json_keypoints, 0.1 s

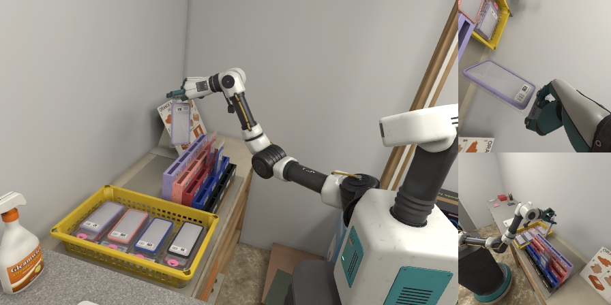R 598 -604 1280, 57 -64 -52, 75 66 0, 38, tips 16 22 124, 21 42 64, 3 108 125, -10 38 59, -21 38 54. Base. Camera 372 523 1650, 2 -89 -45, -99 -9 13
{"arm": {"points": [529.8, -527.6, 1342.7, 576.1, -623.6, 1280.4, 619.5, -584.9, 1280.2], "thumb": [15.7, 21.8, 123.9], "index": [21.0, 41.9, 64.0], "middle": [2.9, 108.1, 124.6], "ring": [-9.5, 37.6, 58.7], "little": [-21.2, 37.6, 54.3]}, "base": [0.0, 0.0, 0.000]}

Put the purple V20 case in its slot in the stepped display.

{"arm": {"points": [523.5, -535.4, 1340.6, 583.1, -623.1, 1280.3, 613.3, -592.1, 1280.8], "thumb": [15.3, 29.9, 122.7], "index": [21.0, 42.0, 64.0], "middle": [3.5, 100.1, 126.2], "ring": [-10.2, 37.8, 59.1], "little": [-20.6, 37.4, 54.4]}, "base": [-0.2, -0.1, 0.000]}
